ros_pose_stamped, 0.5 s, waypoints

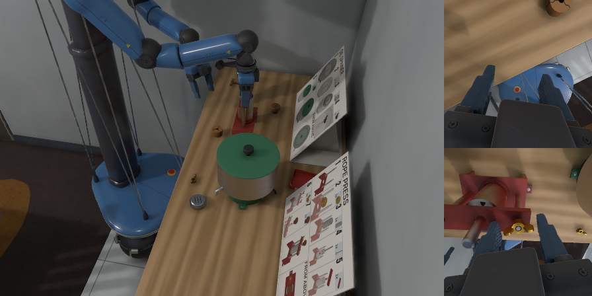R 546 67 216, 0 0 -100, 56 -83 0, 52. L 319 150 104, 33 -10 -94, -28 -96 0, 64. Base. Camera 1048 -928 1083, -36 60 -71, 86 51 0
right_pose: {position: {x: 0.5457, y: 0.0671, z: 0.2155}, orientation: {x: -0.957, y: -0.290, z: -0.002, w: 0.000}}
right_gripper: {position: 0.0518}
left_pose: {position: {x: 0.3187, y: 0.1498, z: 0.1036}, orientation: {x: 0.975, y: -0.141, z: 0.172, w: 0.027}}
left_gripper: {position: 0.0637}
base: {forward: 0.0000, left: 0.0000, turn_left: 0.000}

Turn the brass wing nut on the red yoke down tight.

right_pose: {position: {x: 0.5706, y: 0.0737, z: 0.2245}, orientation: {x: -0.957, y: -0.291, z: 0.002, w: -0.003}}
left_pose: {position: {x: 0.3189, y: 0.1497, z: 0.1037}, orientation: {x: 0.975, y: -0.141, z: 0.171, w: 0.027}}
base: {forward: -0.0001, left: 0.0000, turn_left: 0.000}
